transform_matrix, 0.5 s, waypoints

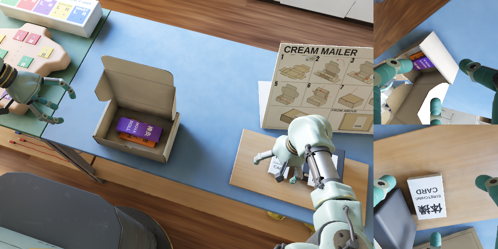R 494 -482 61, 0 0 -100, 68 73 0, 120, tips 0 -68 147, 59 34 147, -59 34 147. L 431 181 164, 6 -57 -82, 9 82 -56, 73, tips 0 45 147, 39 -22 147, -39 -22 147. Base. Camera 166 -278 921, 39 11 -92, 29 -96 1
right matrix: -0.733 0.680 0.000 0.494 0.680 0.733 0.002 -0.482 0.001 0.002 -1.000 0.061; gripper: 0.120; thumb: 0.000 -0.068 0.147; index: 0.059 0.034 0.147; middle: -0.059 0.034 0.147
left matrix: -0.994 0.092 0.057 0.431 0.043 0.821 -0.569 0.181 -0.100 -0.563 -0.820 0.164; gripper: 0.073; thumb: 0.000 0.045 0.147; index: 0.039 -0.022 0.147; middle: -0.039 -0.022 0.147
base: 0.000 0.000 0.000

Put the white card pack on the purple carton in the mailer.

right matrix: -0.734 0.679 0.000 0.497 0.679 0.734 0.002 -0.485 0.001 0.002 -1.000 0.022; thumb: 0.000 -0.067 0.146
left matrix: -0.994 0.093 0.058 0.431 0.043 0.820 -0.570 0.181 -0.100 -0.564 -0.820 0.164; gripper: 0.074
base: 0.000 0.000 -0.001
